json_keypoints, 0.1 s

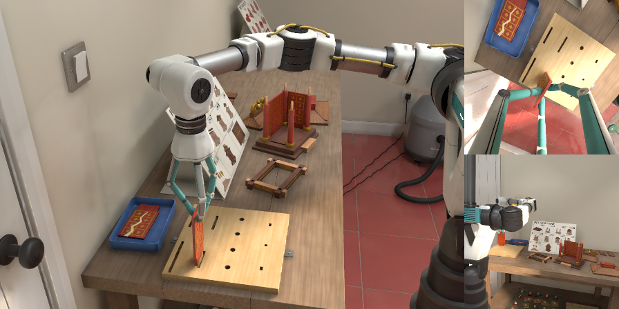R 593 140 134, 0 -1 -100, -100 -2 0, 15, tips 0 -5 199, 15 9 199, -16 9 199. Base. Camera 334 907 724, 20 -85 -49, -98 -22 -2
{"arm": {"points": [592.7, 140.4, 253.6, 610.5, 140.1, 133.7, 575.9, 139.4, 133.5], "thumb": [0.0, -5.1, 198.8], "index": [15.5, 9.0, 199.2], "middle": [-15.6, 9.0, 198.9]}, "base": [0.0, 0.0, 0.000]}

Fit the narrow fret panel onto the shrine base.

{"arm": {"points": [591.5, 135.5, 279.6, 607.6, 135.7, 159.7, 576.1, 134.1, 159.6], "thumb": [0.0, 5.9, 194.9], "index": [15.3, 1.2, 197.9], "middle": [-14.8, 1.0, 197.5]}}
